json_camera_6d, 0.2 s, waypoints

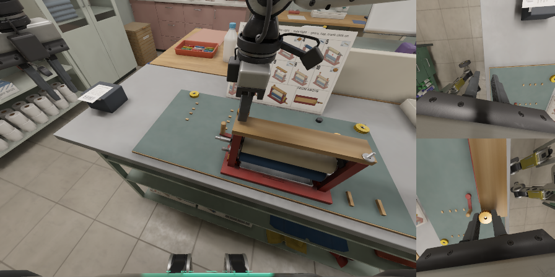R 82 -64 351, 0 64 77, -21 75 -63, 25. L -330 -109 340, 0 64 77, 57 -63 53, 26. Base. Head 0 50. Camera 1309, 0 -64 -77
{"right": {"position": [0.082, -0.064, 0.351], "rotation": [0.978, 0.156, -0.135, -0.207, 0.751, -0.628], "gripper": 0.025}, "left": {"position": [-0.330, -0.109, 0.340], "rotation": [-0.820, -0.440, 0.366, 0.572, -0.629, 0.527], "gripper": 0.026}, "base": [0.000, 0.000, 0.000], "head": [-0.001, 0.873]}

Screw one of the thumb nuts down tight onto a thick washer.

{"right": {"position": [0.083, -0.063, 0.352], "rotation": [0.750, 0.505, -0.428, -0.662, 0.575, -0.481], "gripper": 0.021}, "left": {"position": [-0.330, -0.109, 0.340], "rotation": [-0.818, -0.440, 0.371, 0.575, -0.629, 0.523], "gripper": 0.026}, "base": [0.000, 0.000, 0.000], "head": [-0.002, 0.873]}
